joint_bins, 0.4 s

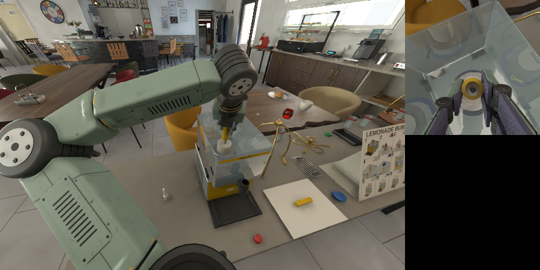R joints -49 111 53 126 79 90 -63, 614 -163 304, 49 -20 -85, -39 -92 -1, 23. Torso joints 597. Base. Camera 241 -14 578, 77 -13 -62, -16 -99 0

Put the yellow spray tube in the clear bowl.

128 126 133 131 132 124 127 0 128 128 128 128
